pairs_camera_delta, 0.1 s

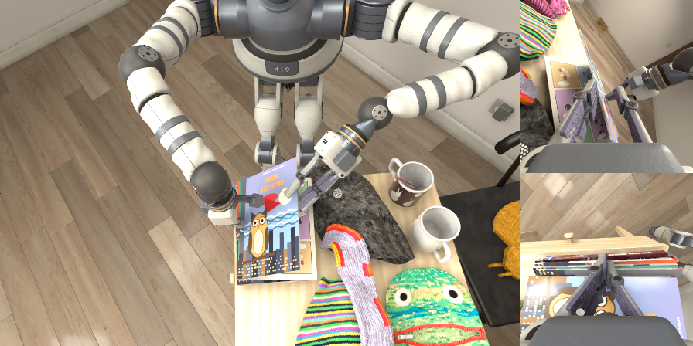R -61 120 813, 13 47 88, 1 -88 47, 0. L 83 48 710, -66 74 14, -71 -56 -41, 31. Camera 829, -10 -47 -88

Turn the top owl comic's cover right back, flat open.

R: position x=+0 y=+0 z=+0 | L: position x=-14 y=-6 z=-11 rotation rx=+0.0 ry=-5.9 rz=+3.1 grip=-1
